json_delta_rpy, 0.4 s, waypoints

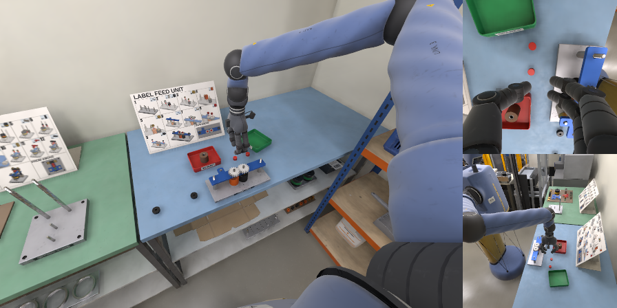R 727 -252 111, -2 1 -100, -99 -12 2, 32, tips 0 -28 176, 15 28 177, -15 26 178. Base. Camera 135 -32 674, 68 -22 -70, -32 -95 0

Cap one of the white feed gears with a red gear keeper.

{"arm": {"position": {"x": 28.0, "y": -3.1, "z": -45.9}, "rotation": {"roll": -0.2, "pitch": -0.9, "yaw": 0.3}, "grip": 0.19, "thumb": {"thumb_x": 0.0, "thumb_y": 0.9, "thumb_z": 1.0}, "index": {"index_x": 0.0, "index_y": -2.5, "index_z": 0.8}, "middle": {"middle_x": 0.0, "middle_y": -0.5, "middle_z": 0.8}}, "base": {"forward": 0.1, "left": 0.0, "turn_left": 0.0}}
